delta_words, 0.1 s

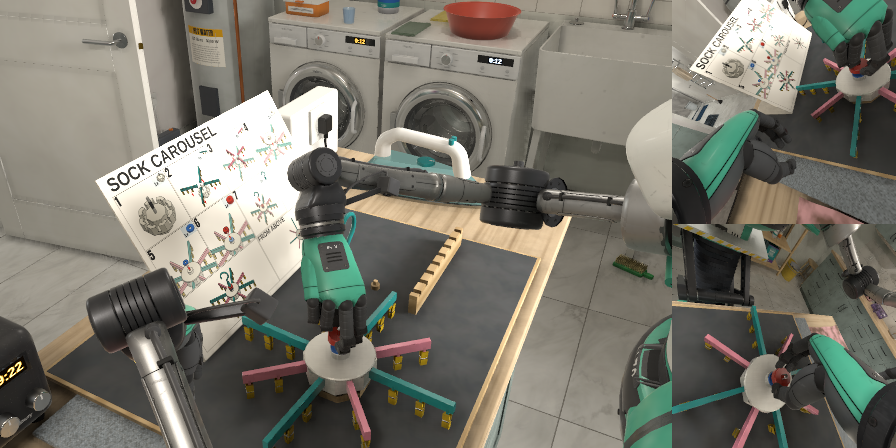R 9 551 626, -4 100 2, 30 3 -95, 22, tips 15 27 124, 24 62 125, 6 65 125, -10 43 56, -22 41 51. L -169 516 499, 0 100 0, 18 0 -98, 24, tips 15 -27 124, 23 -67 125, 6 -66 126, -10 -40 66, -22 -39 60. Base. Camera 648, 0 52 86, 100 0 0

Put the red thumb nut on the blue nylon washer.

R right 1 down 2 close 15t501516495i499493498m500491497r500500500l500500500 L right 0 close 1t500500500i500500500m500500500r500500500l500500500
